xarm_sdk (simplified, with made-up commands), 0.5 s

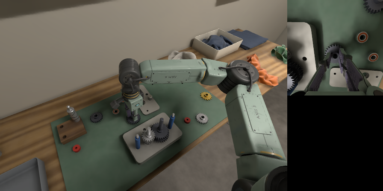R 686 68 885, 0 0 -100, 100 -2 0, 22. Base. Camera 369 227 1421, 54 -37 -75, -55 -83 1
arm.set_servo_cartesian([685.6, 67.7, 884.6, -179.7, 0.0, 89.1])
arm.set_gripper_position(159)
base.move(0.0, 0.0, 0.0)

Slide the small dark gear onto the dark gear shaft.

arm.set_servo_cartesian([662.2, 60.1, 978.0, -180.0, -0.2, 86.5])
arm.set_gripper_position(88)
base.move(-0.2, -0.2, 0.0)
